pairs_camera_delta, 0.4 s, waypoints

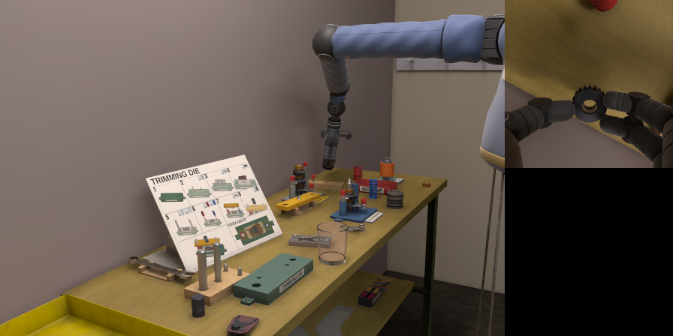R 337 -18 2344, -8 91 41, -16 39 -91, 29, tips 0 -27 159, 15 25 160, -15 24 160. Base. Camera 573, -3 -98 -22

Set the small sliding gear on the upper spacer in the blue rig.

position x=+1 y=-17 z=-79 rotation rx=+17.7 ry=-0.8 rz=+10.7 grip=-15 thumb thumb_x=+0 thumb_y=+7 thumb_z=-3 index index_x=+0 index_y=-7 index_z=-2 middle middle_x=+0 middle_y=-5 middle_z=-2 | base forward=+0 left=+0 turn_left=+0.0
